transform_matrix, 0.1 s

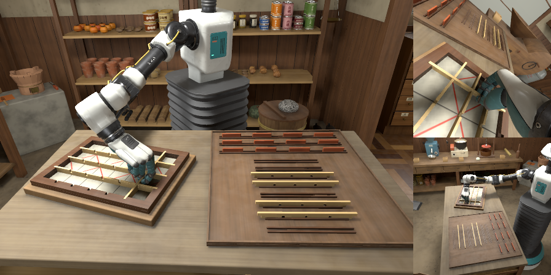R 484 -540 41, -2 -2 -100, 78 63 -3, 1, tips 15 40 125, 22 56 125, 4 56 125, -9 38 59, -21 38 55. Base. Camera 1129 -721 531, -74 45 -50, 54 84 -3
matrix: -0.627 0.779 -0.018 0.484 0.779 0.626 -0.020 -0.540 -0.004 -0.026 -1.000 0.041; gripper: 0.001; thumb: 0.015 0.040 0.125; index: 0.022 0.056 0.125; middle: 0.004 0.056 0.125; ring: -0.009 0.038 0.059; little: -0.021 0.038 0.055
base: 0.000 0.000 0.000

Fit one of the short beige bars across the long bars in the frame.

matrix: -0.627 0.779 -0.019 0.484 0.779 0.626 -0.019 -0.540 -0.003 -0.027 -1.000 0.040; gripper: 0.000; thumb: 0.016 0.032 0.125; index: 0.022 0.060 0.125; middle: 0.004 0.061 0.124; ring: -0.010 0.038 0.059; little: -0.020 0.038 0.055
